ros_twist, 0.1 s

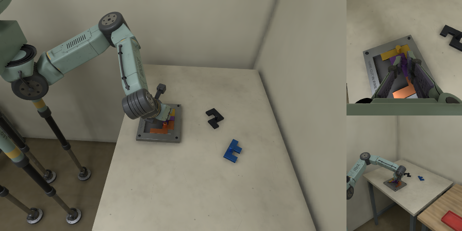R 717 -83 50, 31 58 -76, 88 -48 0, 13. Camera 705 -646 643, 5 68 -73, 100 -5 2

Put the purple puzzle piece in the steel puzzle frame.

twist: {linear: {x: -0.001, y: 0.000, z: -0.018}, angular: {x: 0.00, y: 0.00, z: 0.00}}
gripper: {position: 0.000}
